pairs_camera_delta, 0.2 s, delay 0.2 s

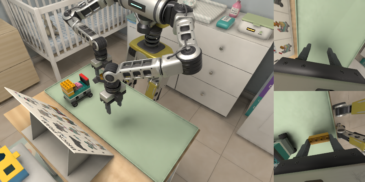R -199 -97 1108, -4 70 71, 70 -49 52, 63. L -105 76 867, -4 70 71, 67 -50 54, 56. Base. Camera 787, 4 -70 -71

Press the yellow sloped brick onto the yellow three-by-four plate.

R: position x=-9 y=-29 z=-48 rotation rx=-0.8 ry=+11.7 rz=+11.7 grip=-10 | L: position x=+0 y=+0 z=+0 | base forward=+0 left=+0 turn_left=+0.0
